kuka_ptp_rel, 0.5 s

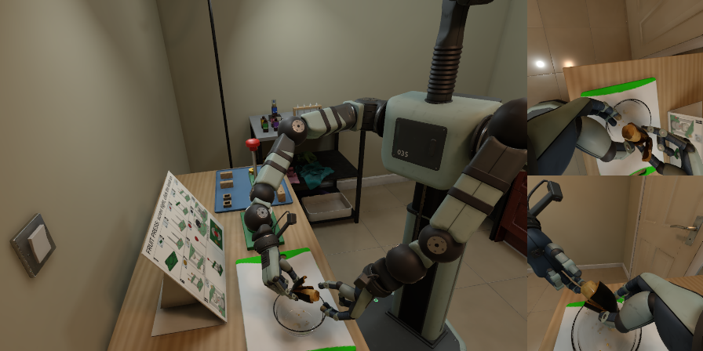R joints 95 12 36 58 -20 -32 -13, 600 17 957, -39 59 -70, 86 51 -4, 11, tips 13 23 105, 12 55 106, 6 38 53, -8 36 48. L joints 121 12 8 97 -21 -7 101, 574 83 976, 34 -90 -28, -10 -33 94, 37, tips 12 -14 104, 20 -64 105, 5 -64 105, -8 -34 56. Torso joints 794. Base. Camera 931 418 1529, -49 -75 -45, -81 58 -7

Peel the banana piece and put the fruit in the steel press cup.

R: PTP_REL {A1 -0.05, A2 -0.03, A3 0.02, A4 -0.10, A5 0.01, A6 -0.05, A7 0.02}
R: GRIP(0.0)
L: PTP_REL {A1 -2.12, A2 1.19, A3 3.25, A4 -7.64, A5 1.75, A6 -15.19, A7 11.09}
L: GRIP(36.9)
